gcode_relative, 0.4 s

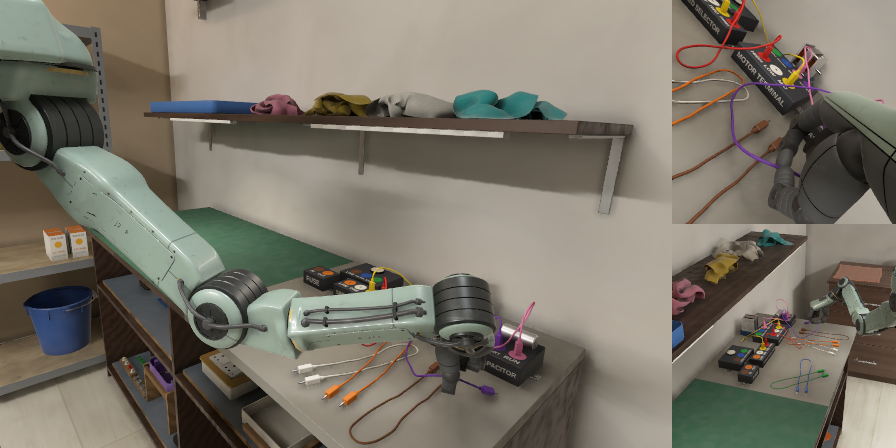R 542 -495 36, 13 5 -99, 91 38 14, 0, tips 23 47 128, 28 60 129, 8 54 75, -13 52 67. Base. Camera -25 -810 468, 65 72 -25, 75 -66 3

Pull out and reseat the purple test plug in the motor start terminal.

G91 G1 X-5.4 Y14.6 Z-18.0 A-0.1 B0.1 C0.6 S0.0
